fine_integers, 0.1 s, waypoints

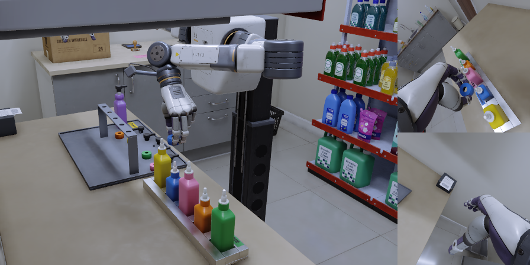R 491 -434 325, 0 0 -100, 100 0 0, 96, tips 15 -12 123, 21 106 124, 4 106 125, -13 107 122, -28 104 102. L 412 418 200, 0 -1 -100, 2 -100 1, 23, tips 15 -27 124, 23 -66 125, 6 -64 124, -11 -43 56, -22 -42 51. Base. Camera 792 1346 640, -40 -83 -39, -90 43 1
49082,-43401,32533,22214,22214,13,9600,1498,-1203,12307,2111,10564,12424,396,10633,12532,-1253,10668,12163,-2813,10436,10223,41230,41826,20002,31337,265,-47,2318,1492,-2701,12394,2335,-6620,12534,550,-6418,12426,-1053,-4262,5594,-2192,-4163,5109,0,0,0

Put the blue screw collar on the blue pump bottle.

49178,-43362,32488,22219,22218,-3,9600,1492,-1200,12307,2112,10562,12425,393,10631,12533,-1256,10666,12164,-2815,10434,10224,41505,43247,16675,31363,2372,30,849,1748,-4524,11852,2176,-5471,12195,587,-5920,12281,-1076,-4288,5558,-2124,-4095,5177,6,-37,-3
